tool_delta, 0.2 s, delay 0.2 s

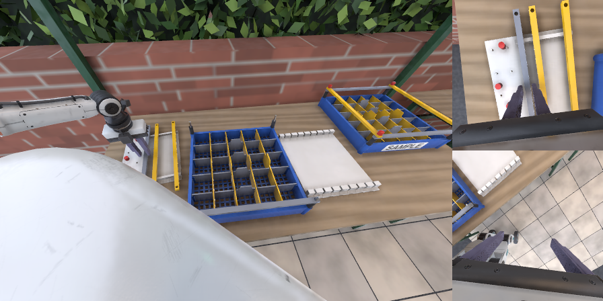R 463 255 -44, -1 100 0, 79 1 -61, 128. L -356 504 412, -3 99 10, 97 0 25, 25. Base. Head 33 50. Camera 550, 0 77 64, 100 0 0

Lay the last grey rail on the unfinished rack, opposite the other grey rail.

R500500500 L499501518500500499500 B500500500
